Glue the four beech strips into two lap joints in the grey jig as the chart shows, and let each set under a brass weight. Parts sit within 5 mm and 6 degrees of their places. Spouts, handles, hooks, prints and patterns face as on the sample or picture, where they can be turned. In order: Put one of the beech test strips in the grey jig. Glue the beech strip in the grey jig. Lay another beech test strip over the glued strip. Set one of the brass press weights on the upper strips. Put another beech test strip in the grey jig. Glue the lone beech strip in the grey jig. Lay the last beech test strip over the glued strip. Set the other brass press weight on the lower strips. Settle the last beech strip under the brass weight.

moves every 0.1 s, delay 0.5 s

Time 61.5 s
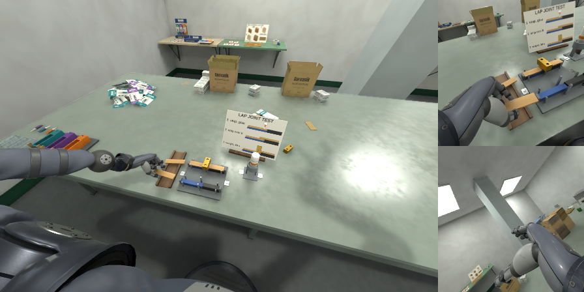C546 R604475323497503600593463504096t515488623i521606624m504606625r487607622l472604602e629545252 L438635340543589487472500404009t515470624i515435625m507457567r490460559l479460554e371542275 E517545

L533502494500498500500m500499499r500499499e538486537
L536505493e540492537
L528508495e530501528
L516509497500499499500e516506517
L505507499
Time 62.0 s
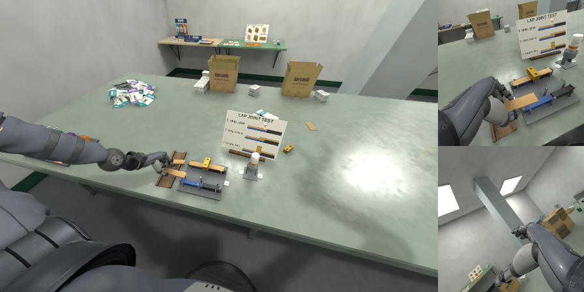C546 R604475323497503600593463504096t515488623i521606624m504606625r487607622l472604602e629545252 L451630337544589488473500404010t515470624i515435625m507456563r490459557l478459551e385525292 E517545

L500504499
hold
hold
hold
hold
